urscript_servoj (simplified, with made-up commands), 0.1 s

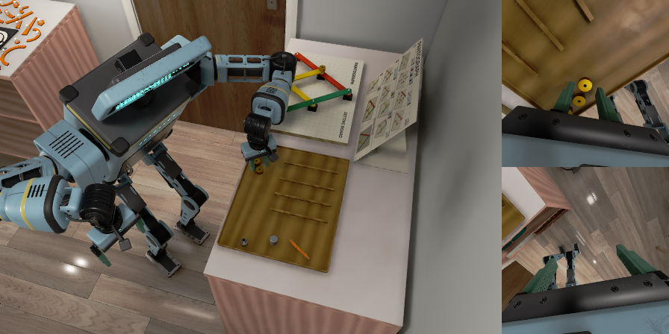R joints 19 124 31 118 126 -86 40, 394 -338 236, 0 0 -100, 0 -100 0, 110. L joints 114 48 -81 123 -93 96 43, 430 192 47, 0 0 -100, -52 -86 0, 40. Torso joints 344. Base. Camera 994 -493 1239, -39 45 -80, 78 62 -4
right: servoj([0.3324, 2.1717, 0.5333, 2.0633, 2.2065, -1.5070, 0.7009])
right: rq_move(0)
left: servoj([1.9835, 0.8317, -1.4130, 2.1416, -1.6190, 1.6686, 0.7590])
left: rq_move(163)
set_torso([0.344])
set_base([0.000, 0.000, 0.0000])

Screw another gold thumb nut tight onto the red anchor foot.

right: servoj([0.3317, 2.1727, 0.5337, 2.0629, 2.2069, -1.5067, 0.7011])
left: servoj([1.9636, 0.8350, -1.4226, 2.1395, -1.6433, 1.6545, 0.7516])
set_base([0.000, 0.000, -0.0004])
